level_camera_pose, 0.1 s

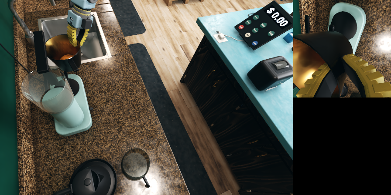R -245 556 535, -31 88 -36, 56 47 68, 2. Base. Camera 857, 10 88 46, 99 -11 0
R439639384469588464556547568002 B500500500

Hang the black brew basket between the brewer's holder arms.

R428639382474588460547548574000
